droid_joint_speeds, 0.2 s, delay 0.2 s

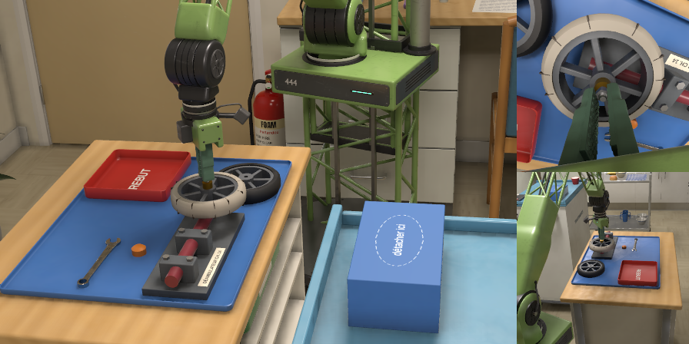R joints -8 40 107 0 33 -135, 825 105 852, 0 0 -100, 60 80 0, 12. Torso joints 576. Base. Camera 2040 1010 1600, -75 -49 -44, -52 85 -6

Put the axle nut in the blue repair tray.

[0.00, -0.03, -0.01, 0.00, 0.03, 0.00, 0.91, 0.000, 0.000, 0.000, 0.00]
